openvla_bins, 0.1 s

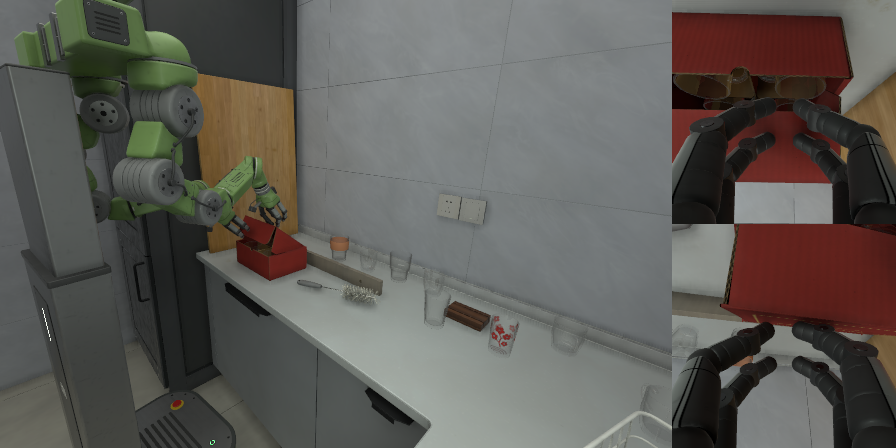R -241 -13 1241, 23 74 63, -84 -17 51, 15, tips 19 -15 146, 18 15 147, -18 15 147, -18 -15 147. L -393 31 1271, 45 59 67, -71 -22 67, 14, tips 18 15 146, 18 -15 147, -18 -16 147, -18 17 147. Base. Camera 554, 4 -96 -27

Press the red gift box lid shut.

126 132 127 131 128 128 29 128 128 128 128 128 128 128 128 128 128 128 128 129 132 130 128 128 128 28 128 128 128 128 128 128 128 129 127 128 128 128 128 128 128
